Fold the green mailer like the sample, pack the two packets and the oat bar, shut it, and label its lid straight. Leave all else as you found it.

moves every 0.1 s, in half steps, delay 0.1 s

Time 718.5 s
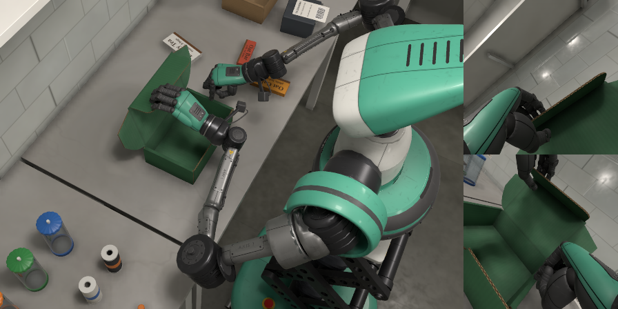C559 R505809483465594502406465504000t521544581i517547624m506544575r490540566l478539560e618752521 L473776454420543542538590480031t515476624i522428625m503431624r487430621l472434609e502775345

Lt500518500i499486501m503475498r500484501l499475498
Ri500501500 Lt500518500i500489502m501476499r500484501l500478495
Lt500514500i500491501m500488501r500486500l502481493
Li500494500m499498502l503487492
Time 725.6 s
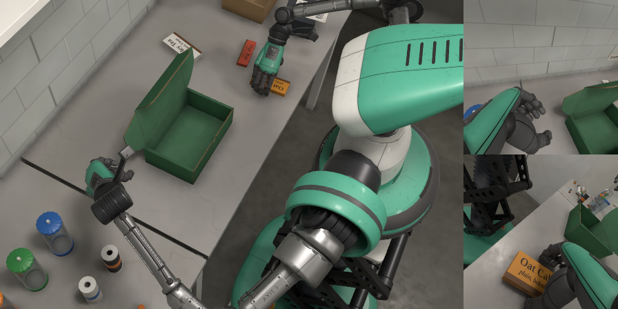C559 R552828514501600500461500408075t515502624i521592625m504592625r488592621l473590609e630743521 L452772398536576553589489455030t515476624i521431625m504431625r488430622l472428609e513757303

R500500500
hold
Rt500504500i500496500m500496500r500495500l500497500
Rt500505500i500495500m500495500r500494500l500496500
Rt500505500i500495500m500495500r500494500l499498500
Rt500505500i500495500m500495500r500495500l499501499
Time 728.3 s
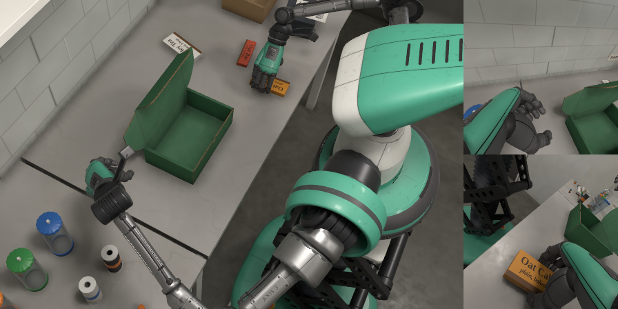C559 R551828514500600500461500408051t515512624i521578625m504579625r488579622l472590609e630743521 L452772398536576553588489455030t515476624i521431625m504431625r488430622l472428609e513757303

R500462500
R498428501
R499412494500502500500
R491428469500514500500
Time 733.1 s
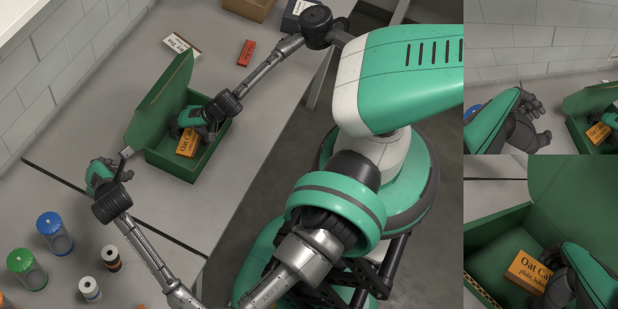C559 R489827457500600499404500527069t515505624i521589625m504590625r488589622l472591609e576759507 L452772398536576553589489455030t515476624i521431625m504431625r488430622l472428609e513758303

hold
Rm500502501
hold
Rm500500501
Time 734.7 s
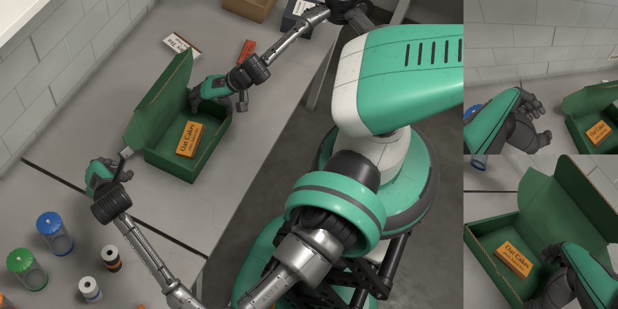C559 R506801467500600507401499513082t515498624i521595625m504595625r488596622l473595607e594745519 L452772398537576553588489455030t515476624i521431625m504431625r488430622l472428609e513758303

R564522591513472498500e615486513
R564522591513472500500e613486503
R562522592513472500500e609486496
R560522591513472500500e595482490
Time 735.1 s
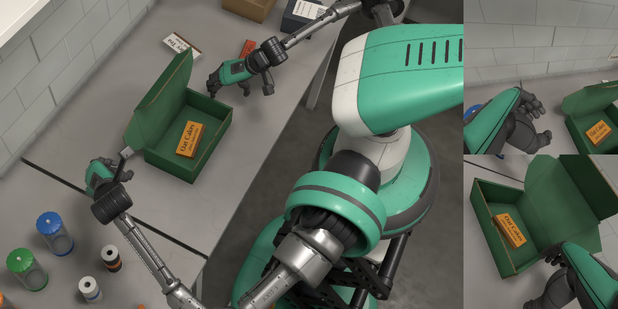C559 R519805486498599516400499493083t515498624i521596625m504595625r488596622l473595607e617742522 L452772398537576553588489455030t515476624i521431625m504431625r488430622l472428609e513758303

R541520589513472500500e570488488
R506516586514470502500
R470514581513470505500
R436508580512470507500
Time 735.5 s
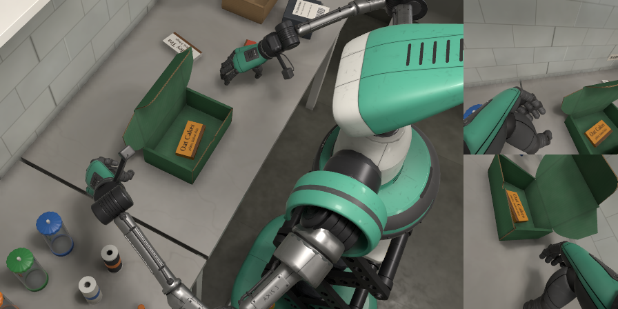C559 R527809504493597524404500473083t515498624i521596625m504595625r488596622l473595607e632740521 L452772398536576553589489455030t515476624i521431625m504431625r488430622l472428609e513757303

R419506577512472507500
R414504575512472507500
R416504574513472509500
R414504575513470509500e420510501
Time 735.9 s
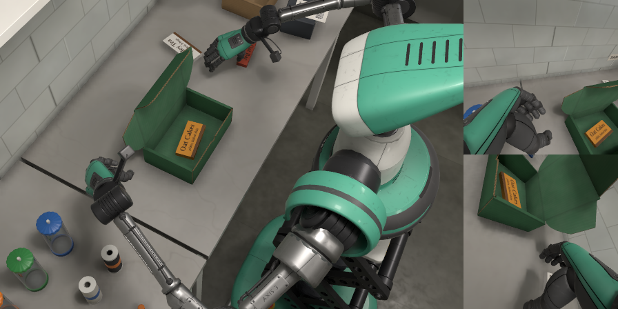C559 R512811520484594529411499455083t515498624i521596625m504595625r488596622l473595607e621741522 L452772398536576553589489455030t515476624i521431625m504431625r488430622l472428609e513757303

R414506575513470509500
R415506577515470508500
R417506576512472507500
R419504572512472507500
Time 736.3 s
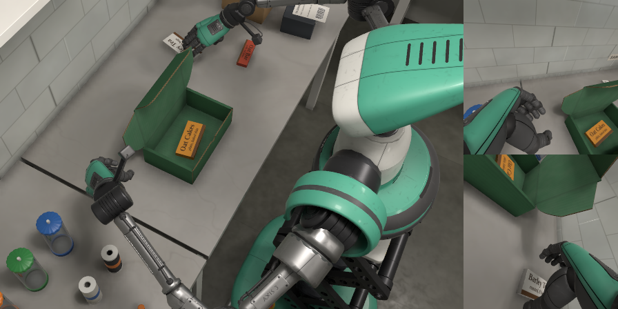C559 R495811535473590533422499438083t515498624i521596625m504595625r488596622l473595607e605745521 L452772398536576553589489455030t515476624i521431625m504431625r488430622l472428609e513757303

R433504559511478508500
R463504533507486505500
hold
hold
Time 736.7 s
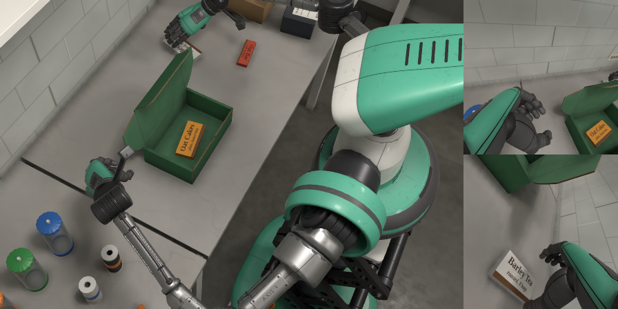C559 R481812546464587533432500427083t515498624i521596625m504595625r488596622l473595607e587752515 L452772398536576553589489455030t515476624i521431625m504431625r488430622l472428609e513757303

hold
hold
hold
R499540498t500501500i500499500m500499500r500497500l500499500
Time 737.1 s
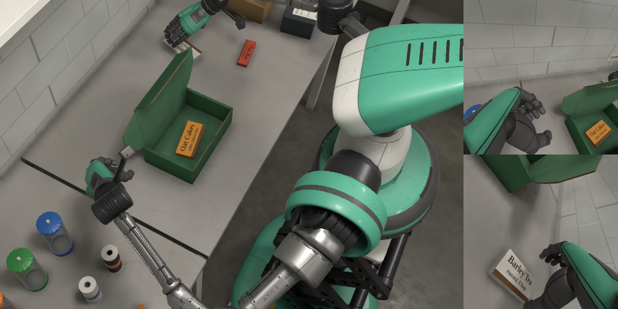C559 R482812547463587534432500426083t515498624i521596625m504595625r488596622l473595607e587752515 L452772398536576553589489455030t515476624i521431625m504431625r488430622l472428609e513757303

R498574496t500507501i500496501m500497501
R497576495502500499500t500502500i500497500m500498500r500499500
R497544499t500505500i500497500m500498500r500499500
R500526500t500511500i500494500m500497500
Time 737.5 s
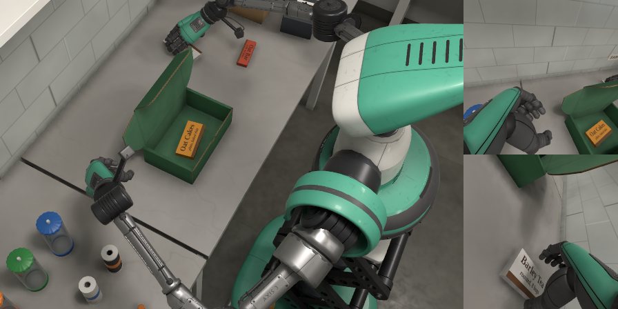C559 R481823546464587534432500426076t515502625i521593626m504593625r488594622l473591608e584757512 L452772398536576553589489455030t515476624i521431625m504431625r488430622l472428609e513758303

R502522499t500499500i500501500m500500501
R502514499m500501500
hold
hold
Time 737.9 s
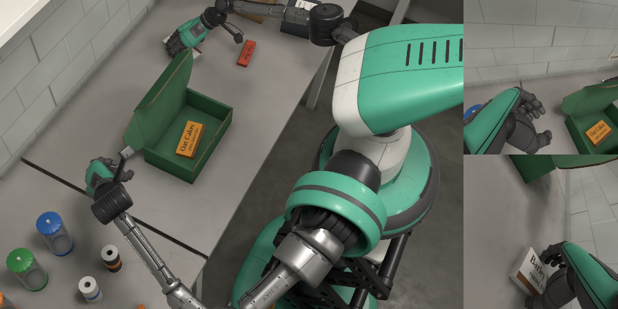C559 R481827546463586534432500427073t515504625i521590626m504592626r488593622l473591609e582759511 L452772398536576553588489455030t515476624i521431625m504431625r488430622l472428609e513757303

Ri501504500
Ri501504499
R499502498t500503500i501498500m500495500r500496500l499495501
R499498498i501497500l499495501e497490504
Rt500503500i501495500m500495500r500496500l499497500
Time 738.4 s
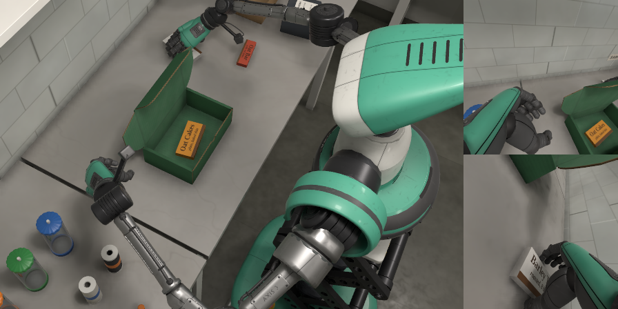C559 R481827546463586534432500427071t515503625i520590625m504589625r488590622l473584611e582759511 L452772398536576553589489455030t515476624i521431625m504431625r488430622l472428609e513757303

Rt500503500i501496500m500495500r500496500l499502499
R500498500t500503500i500495500m500495500r500496500l499503498
Rt500503500i500495500m500495500r500495500l499504498
Rt500503500i500495500m500495500r500495500l499508498
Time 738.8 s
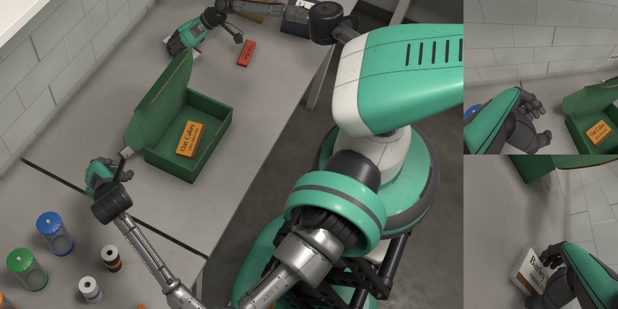C559 R481827546464586534432501427064t515506625i521585625m504584625r488586622l473582611e582758511 L452772398536576553589489455030t515476624i521431625m504431625r488430622l472428609e513757303

Rt500503500i500495500m500495500r500495500
Rt500504500i500495500m500495500r500495500
Ri500495500m500495500r500495500
Rt500499500i500495500m500501500r500495500
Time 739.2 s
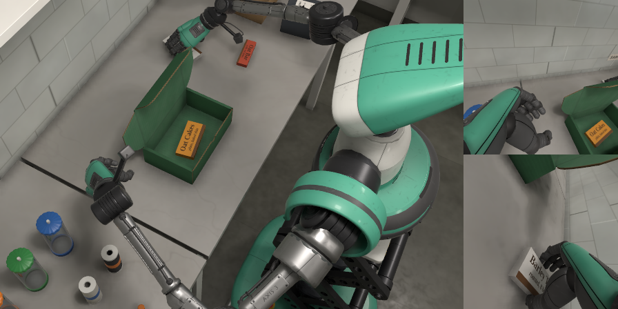C559 R481827546464587535432501427056t515508625i521579625m504579625r488580622l472590609e582758511 L452772398536576553588489455030t515476624i521431625m504431625r488430622l472428609e513757303

Rt500503500i500499500m500499500r500495500
Rt500508500i500498500
Rt500511499m500497499
Ri500496499
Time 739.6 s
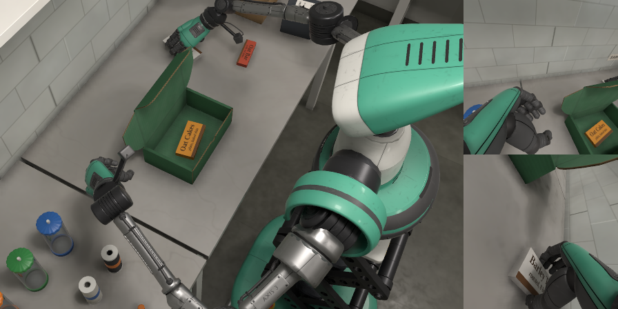C559 R481827546464586535432501427055t515509625i521579626m504579626r488574622l472590609e582758511 L452772398536576553588489455030t515476624i521431625m504431625r488430622l472428609e513757303

R500498500i500494499m500496499r500498500
R500486500m500495499
R500466500
R501434502
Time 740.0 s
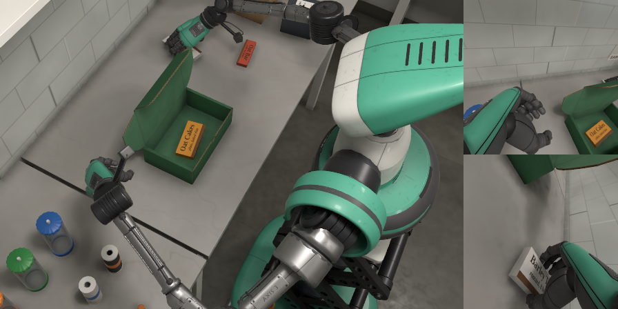C559 R481825546464586534432501427054t515510624i521578625m504579625r488572622l472590609e582758511 L452772398537576553588489455030t515476624i521431625m504431625r488430622l472428609e513757303

R502406499
R502388499
R504386498e524446522
R512398492e532448520
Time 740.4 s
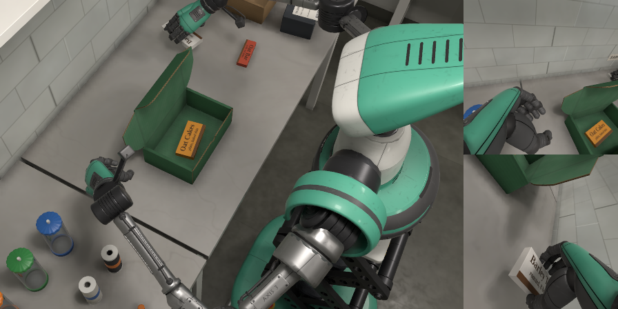C559 R481807546463586535432501427054t515510624i521578625m504578625r488572622l472590609e588750516 L452772398537576553588489455030t515476624i521431625m504431625r488430622l472428609e513757303

R525416479
R553452459
R578480440
R592498429
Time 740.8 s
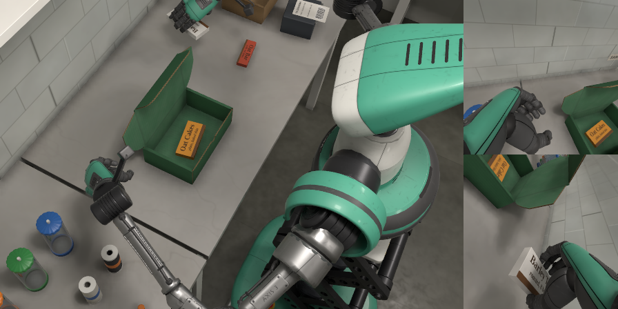C559 R488793541464586535432501427054t515510624i521578625m504578625r488572622l472590609e597742520 L452772398537576553588489455030t515476624i521431625m504431625r488430622l472428609e513757303

R595502425497500499500
R592502424
R585504423499502498500
R559504420499512498500
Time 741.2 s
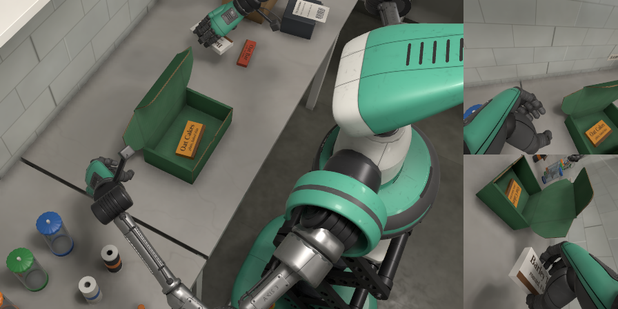C559 R507793526464586535432501427054t515510624i521578625m504578625r488572622l472590609e619740523 L452772398537576553588489455030t515476624i521431625m504431625r488430622l472428609e513757303

R528506415499524498500
R499508410499534498500e490494503
R483508406499538498500
R476506405500540500500
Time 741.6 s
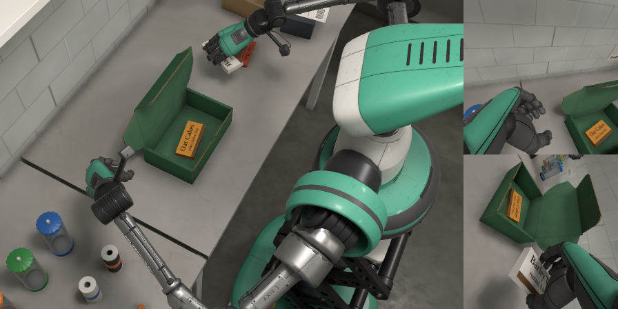C559 R512794509471587540420501440054t515510624i521578625m504578625r488572622l472590609e626739522 L452772398536576553588489455030t515476624i521431625m504431625r488430622l472428609e513757303

R477506407500542500500
R477506407500542500500
R478504408500542500500
R477506407500542500500e382520481
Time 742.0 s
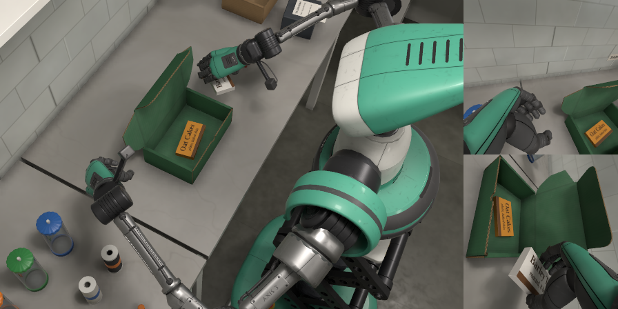C559 R507796488485587547405502467054t515510624i521578625m504578625r488572622l472590609e606742522 L452772398536576553589489455030t515476624i521431625m504431625r488430622l472428609e513757303

R478506408501542502500e376518469
R478506408503542501500
R478504408502542499500
R478506408500540500500
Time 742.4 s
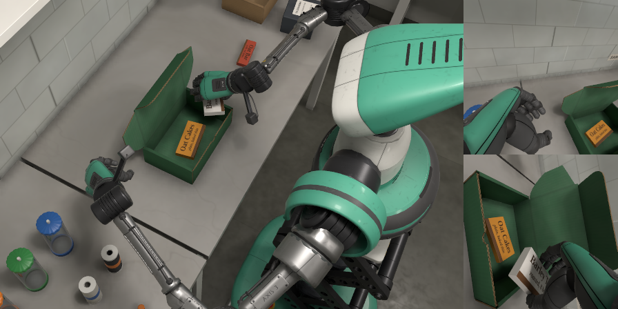C559 R504797472497587550400501492054t515510624i521578625m504578625r488572622l472590609e588745517 L452772398536576553589489455030t515476624i521431625m504431625r488430622l472428609e513757303

R477508411500540500500
R473510417502540499500e398518414
R467514432502536499500
R449528469502522499500t501509500
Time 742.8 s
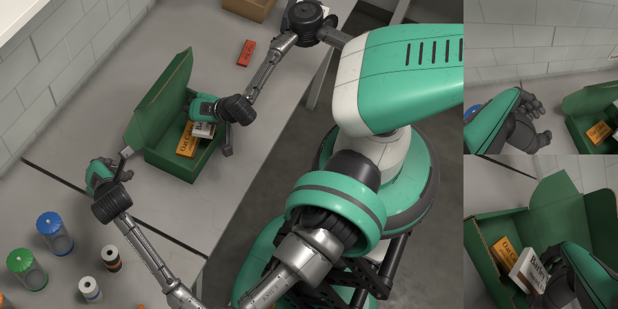C559 R499799455511587549402502520054t515510624i521578625m504578625r488572622l472590609e566751502 L452772398536576553588489455030t515476624i521431625m504431625r488430622l472428609e513757303

R438550505500508500500
R449576523
R468592517
R486576509
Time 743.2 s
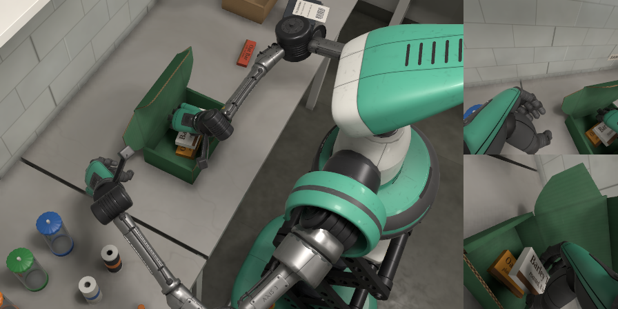C559 R489810455515586548404502527054t516510624i521578625m504578625r488572622l472590609e558755492 L452772398536576553589489455030t515476624i521431625m504431625r488430622l472428609e513758303

R495548504
R501528502e502506499
R503524501t500507500i500496500m500497500
Rt500502500i500499500m500499500
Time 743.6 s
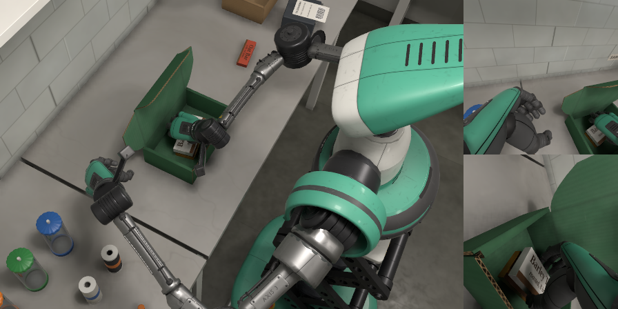C559 R488820456515586548404502526054t516510624i521578625m504578625r488572622l472590609e559759490 L452772398536576553589489455030t515476624i521431625m504431625r488430622l472428609e513758303

R500506500t500499500i500501500m500501500r500501500
Rt500499500i500501500m500501500r500502500l500501499
Rt500498500i500502500m500502500r500503500l500502499
Rt500498500i500503500m500503500r500503500l500504499
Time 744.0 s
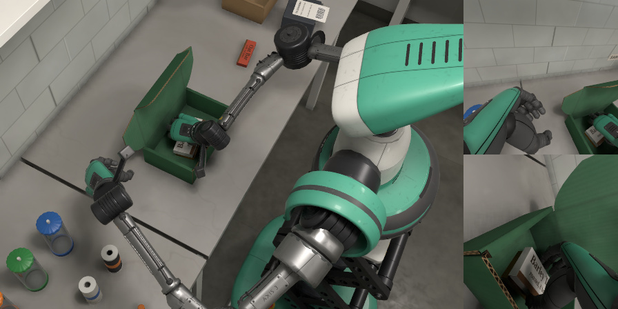C559 R488821456514586548404501526057t516508624i521580625m504580625r488573622l473589609e559760490 L452772398536576553589489455030t515476624i521431625m504431625r488430622l472428609e513758303

Rt500495500i500507500m500507500r500507500l499507497
Rt500495500i500509500m500509500r500513500l499507497
Rt500498500r500514500
Rl501499501
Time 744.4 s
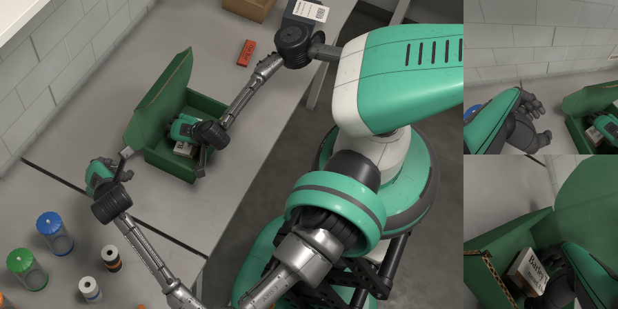C559 R488821456514586548404501526071t515503625i521589625m504589625r488587622l472596606e559760490 L452772398537576553588489455030t515476624i521431625m504431625r488430622l472428609e513758303

Rl501497502
hold
Rl500497501
hold
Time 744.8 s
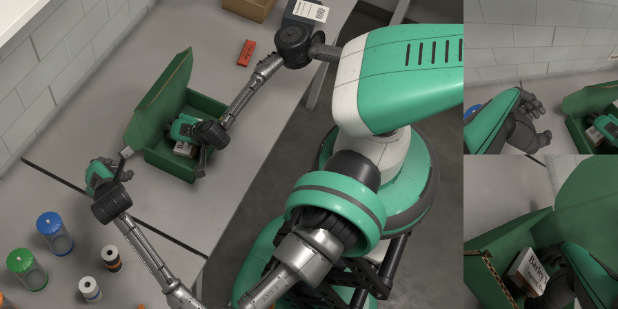C559 R488821456514586548404501526071t515504624i521590625m504590625r488591622l473592608e559760490 L452772398536576553588489455030t515476624i521431625m504431625r488430622l472428609e513758303

hold
hold
R500464500
R504430498
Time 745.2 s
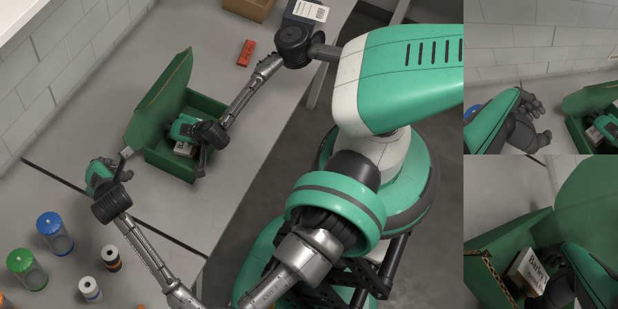C559 R488821456514586548404502526071t515504624i521590625m504590625r488591622l473589609e559760490 L452772398537576553588489455030t515476624i521431625m504431625r488430622l472428609e513758303

R511412495
R523420489e498466514
R536424483e499468512
R544432485500502500500t500502500i500497500m500497500r500498500l499499500e505474515
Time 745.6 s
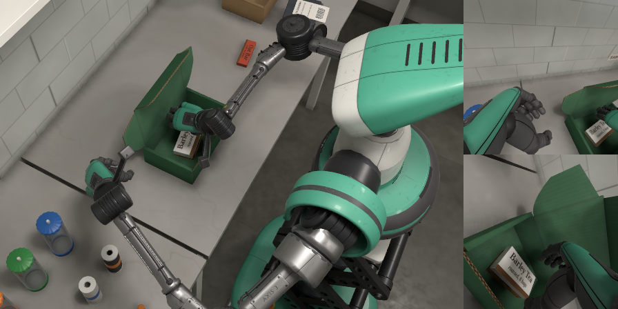C559 R491805454514587548403501526071t515504625i521590625m504590625r488591622l473589609e559755493 L452772398537576553588489455030t515476624i521431625m504431625r488430622l472428609e513758303

R545460525494502501500t500504500i500498500m500499500r500495500e534486543
R545494574487502502500t500517499i500492500m500496499e569496573
R542514606484502503500t499503500i500498500m500497500e595500587
R542518611484502503500t500511500i500493500m500495500
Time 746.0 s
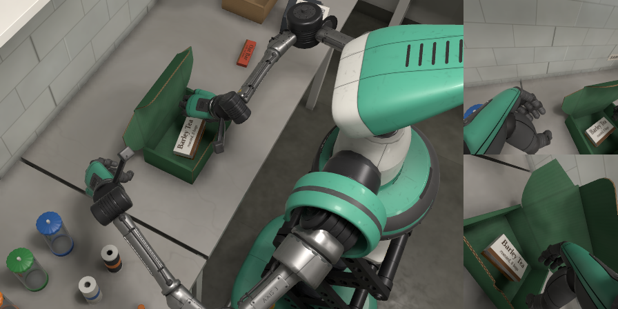C559 R500799461513589543404501527057t515513624i521584625m504587625r488586622l473584610e565751501 L452772398537576553588489455030t515476624i521431625m504431625r488430622l472428609e513757303

R543516608485502505500t500494500i500501500m500499500
R542514606485502505500t500495500i500502500
R542514606484502503500
R542516606482502504500e618480538
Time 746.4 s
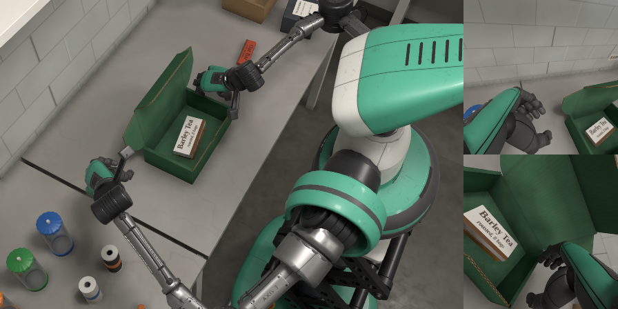C559 R508802483510594533404501528060t515510625i521585625m504585625r488586622l473584611e588751516 L452772398537576553589489455030t515476624i521431625m504431625r488430622l472428609e513758303

R543518608483502506500
R543516608483502506500
R543516608485502505500
R541514607485502505500
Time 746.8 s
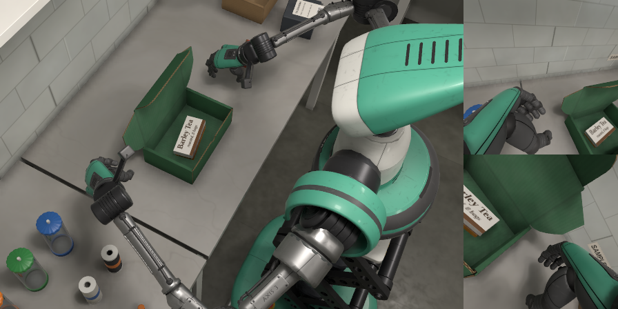C559 R517806506507598521404501529061t515509625i521585625m504585625r488586622l473584611e616746522 L452772398537576553588489455030t515476624i521431625m504431625r488430622l472428609e513758303

R541516607485502505500
R541514607483502506500
R543516608483502506500
R543516608485502505500
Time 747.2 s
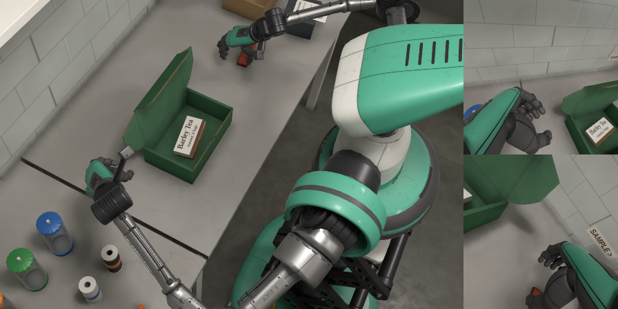C559 R524809525504599511404501529061t515509625i521585625m504585625r488586622l473584611e627743521 L452772398537576553589489455030t515476624i521431625m504431625r488430622l472428609e513758303

R542516606485502505500
R539514599485502505500
R526508567
hold
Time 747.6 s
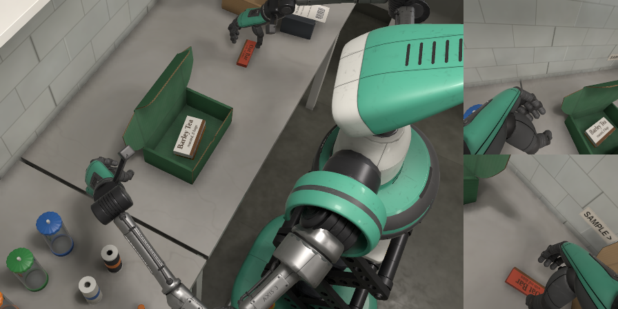C559 R532812545501600500405501531061t515509625i521585625m504585625r488586622l473584611e634741520 L452772398536576553589489455030t515476624i521431625m504431625r488430622l472428609e513758303

R501500502500500500500
hold
hold
R497540499t500501500i500499500r500497500l499501499
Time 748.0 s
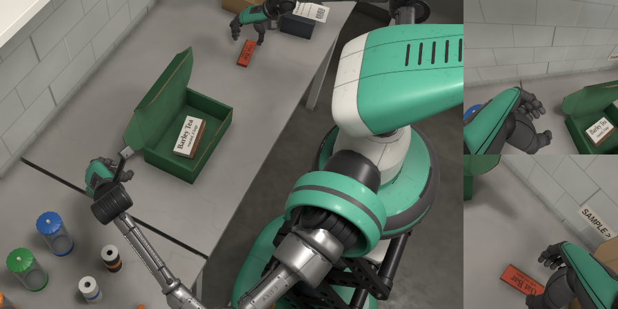C559 R533812546501600500405501531061t515509625i521585625m504585625r488586622l473584611e635741520 L452772398537576553589489455030t515476624i521431625m504431625r488430622l472428609e513758303

R495576498501500502500t500508500i500496500m500498500l499500499
R496578497t500502500i500498500r500499500l499505499
R500546500t500506500i500497500m500498500r500499500l499503498e486506502
R500528500t500498500i500499500l500502499
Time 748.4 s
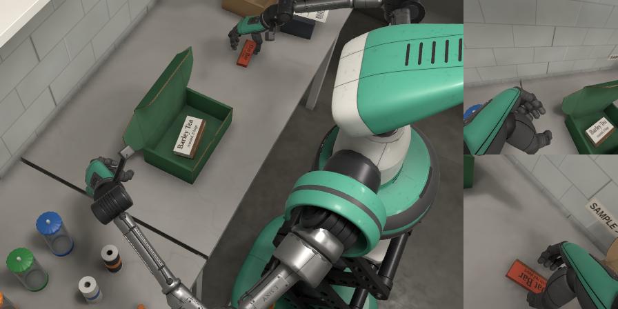C559 R532824546500600500405500531055t515513625i521583625m504583625r488583622l473584611e632744520 L452772398537576553589489455030t515476624i521431625m504431625r488430622l472428609e513758303

R500522500l500501499
R502518499
Rl499503499
Ri500501500l499503499
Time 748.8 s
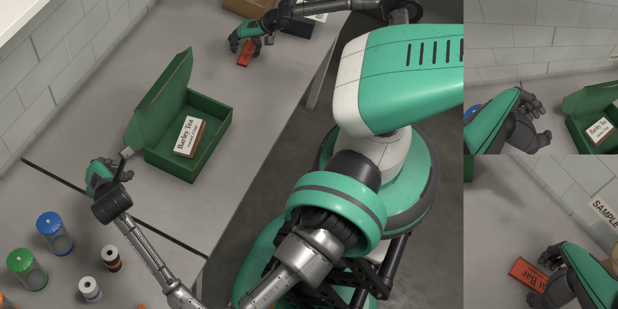C559 R532828546500600500405499531055t515512625i521581625m504583625r488583622l473582611e630745521 L452772398536576553589489455030t515476624i521431625m504431625r488430622l472428609e513757303

hold
Ri500502500
R502504499t500505500i500495500m500495500r500495500l499504498
R502500499l499504498
R502498499r500495500l499504498
Rt500504500i500495500m500495500r500494500l499504498
R500498500t500504500i500495500l499504498
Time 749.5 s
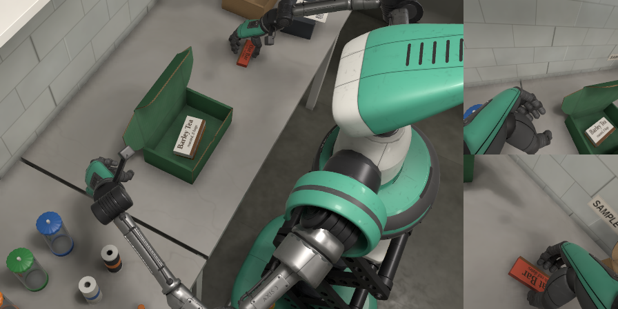C559 R532827546500600500405500531046t515516625i521577625m504578625r488577622l473582611e630745521 L452772398537576553588489455030t515476624i521431625m504431625r488430622l472428609e513757303

Rt500504500i500495500m500496500r500494500l499505498
Rt500504500i500495500m500496500r500494500l499509498
Rt500505500i500495500m500496500r500494500
Rt500505500i500495500m500496500r500494500
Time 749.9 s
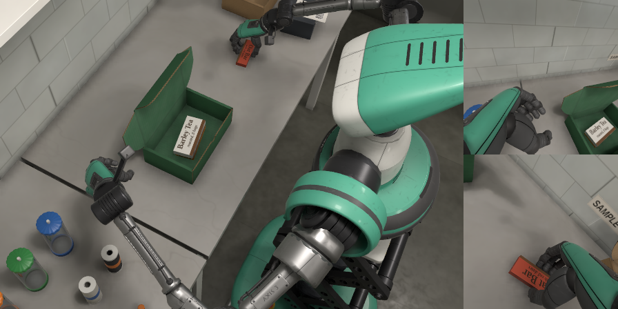C559 R532827546500600500405500531038t515520625i521571625m504573625r488571622l473584611e630744521 L452772398536576553588489455030t515476624i521431625m504431625r488430622l472428609e513757303

Rt500500499i500499500m500496500r500494499
Rm500496501r500499499
Ri500501500m500496501
Rt499500500m500495500
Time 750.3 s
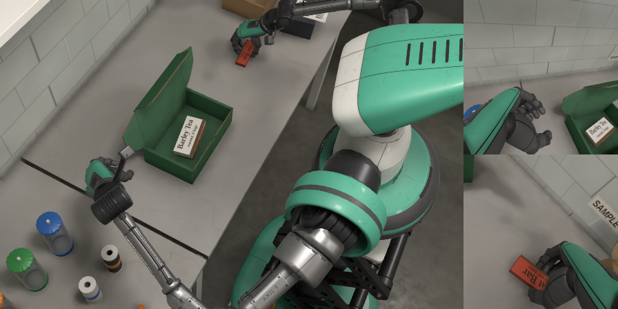C559 R532827546500600500405500531034t516519624i521569626m504568625r488566622l472589609e630744521 L452772398536576553589489455030t515476624i521431625m504431625r488430622l472428609e513757303

Rt500504500i500497500m500499499
Rt500509499i500495499m500499499
R500498500t500511499i500495499l500501500
R500484500i500495499m500497499
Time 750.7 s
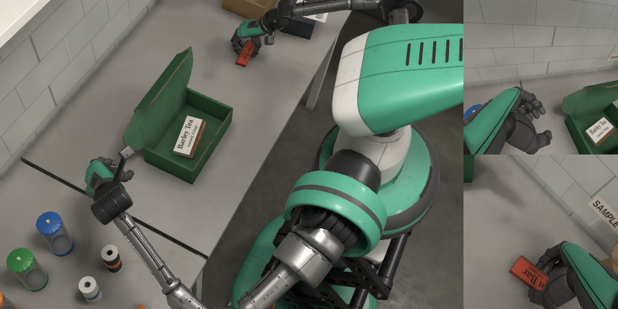C559 R532827546500600500405500531033t516520624i521568626m504567626r488567621l472589609e630744521 L452772398536576553589489455030t515476624i521431625m504431625r488430622l472428609e513757303

R500464500m500496499
R500432500
R501412493
R499428456500498500500
